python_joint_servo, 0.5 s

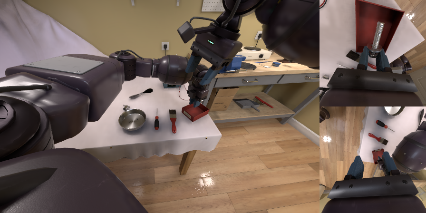R joints 120 29 -59 93 -81 90 -72, 581 153 340, -6 27 -96, 29 93 24, 52. L joints 97 57 -72 84 -94 81 29, 766 195 91, 1 -1 -100, -34 -94 1, 22. Torso joints 128. Camera 272 53 473, 59 47 -65, 63 -78 0
right.servo_j([2.089, 0.511, -1.026, 1.629, -1.414, 1.578, -1.253])
right.gripper.move(0.052)
left.servo_j([1.690, 0.996, -1.265, 1.461, -1.649, 1.414, 0.499])
left.gripper.move(0.022)
torso.move(0.128)

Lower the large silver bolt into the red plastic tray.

right.servo_j([2.088, 0.511, -1.026, 1.629, -1.414, 1.577, -1.254])
left.servo_j([1.661, 0.982, -1.274, 1.448, -1.670, 1.381, 0.495])
left.gripper.move(0.000)
